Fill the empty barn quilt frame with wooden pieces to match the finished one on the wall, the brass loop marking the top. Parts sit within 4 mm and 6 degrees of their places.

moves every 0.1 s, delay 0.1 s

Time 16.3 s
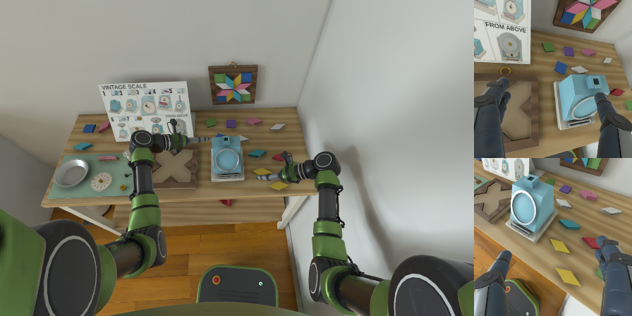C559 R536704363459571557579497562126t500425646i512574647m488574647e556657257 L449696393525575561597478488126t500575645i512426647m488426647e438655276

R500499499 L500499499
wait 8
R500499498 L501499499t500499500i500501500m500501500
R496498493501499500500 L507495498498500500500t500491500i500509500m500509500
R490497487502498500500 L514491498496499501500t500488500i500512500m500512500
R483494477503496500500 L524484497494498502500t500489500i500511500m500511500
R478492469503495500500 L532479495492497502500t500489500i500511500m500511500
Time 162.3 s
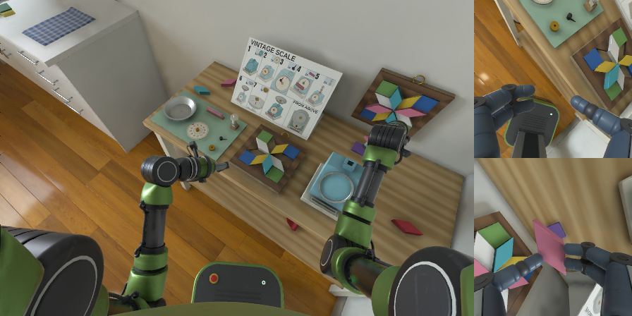C559 R625669371522590538419538455027t500478628i512522631m488522631e565655268 L475672341513592536597480517048t500533630i512468631m488468631e442657238

R434462501500490502500
R431469501500490503500
R428483501500490503500
R426496501500490503500
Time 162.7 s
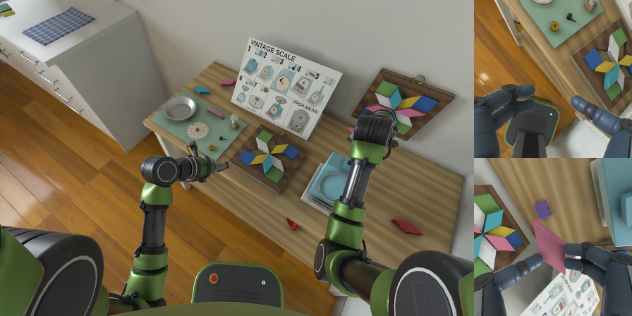C559 R605657371517590541424538448027t500478628i512522631m488522631e560655267 L475672341513592536597480517048t500533630i512468631m488468631e442657238

R427512502499490503500
R430523502498490503500
R434534502494490503500
R436540502491490504500
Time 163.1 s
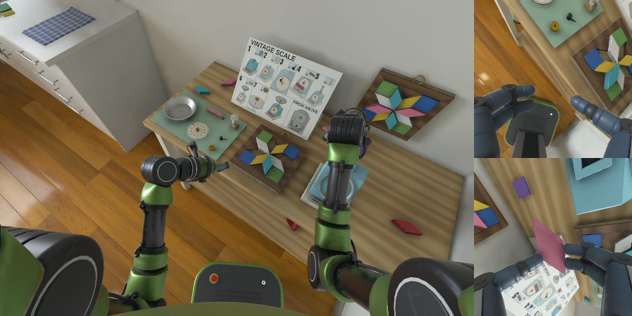C559 R582658372510590542429536440027t500478628i512522631m488522631e556656264 L475672341513592536597480517048t500533630i512468631m488468631e442657238

R439544501486491504500
R441547500482492503500
R444546500479493502500
R447544500478494502500
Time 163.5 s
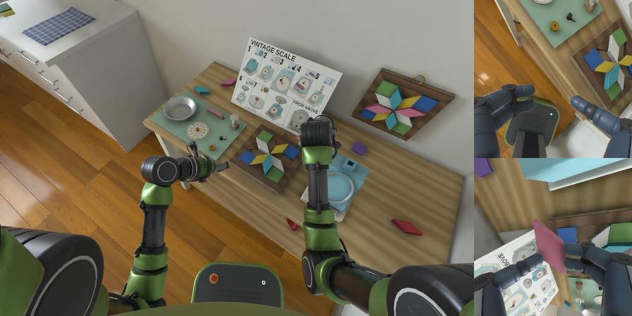C559 R563671373503595531434525429027t500478628i512522631m488522631e553656264 L475672341513592536597480517048t500533630i512468631m488468631e442657238

R454538501479495501500
R462532501482495500500
R473525501487496500500
R483520500491498500500
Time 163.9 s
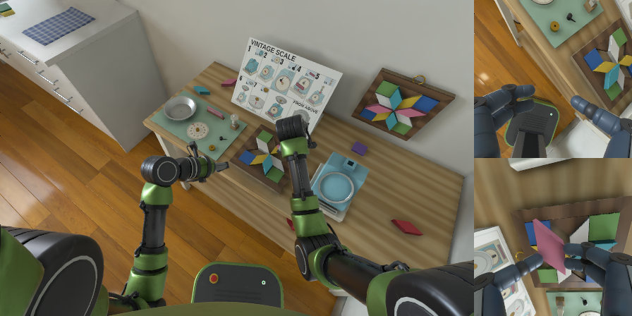C559 R547685373501600509438507422027t500478628i512522631m488522631e549654272 L475672341513592536597480517048t500533630i512468631m488468631e442657238

R491513499
hold
hold
hold
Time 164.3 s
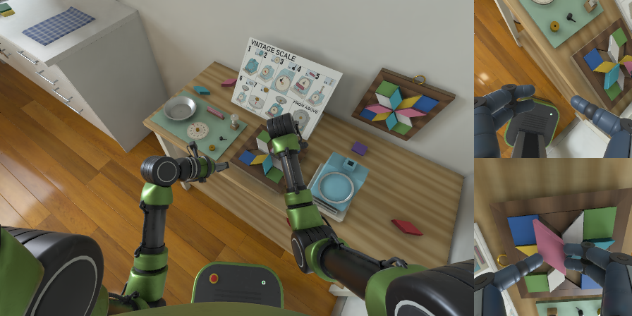C559 R543690373501600501440501420027t500478628i512522631m488522631e548653275 L475672341513592536597480517048t500533630i512468631m488468631e442657238

hold
R502501498
R504503497501499500500
R504506497
R503508498
